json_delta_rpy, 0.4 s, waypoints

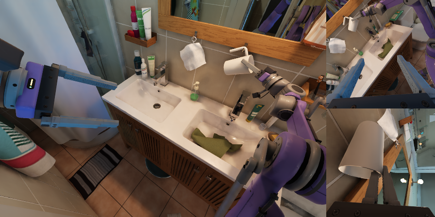R 578 -507 1228, 96 28 10, -29 85 44, 8. L 259 64 1363, 21 -78 -59, -95 -1 -33, 80. Camera 35 -13 1580, 66 -11 -75, -17 -99 0

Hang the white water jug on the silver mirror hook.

{"right": {"position": {"x": 0.1, "y": -0.1, "z": 0.0}, "rotation": {"roll": 0.0, "pitch": 0.1, "yaw": 0.0}, "grip": 0.34}, "left": {"position": {"x": 0.2, "y": -0.2, "z": 0.0}}}
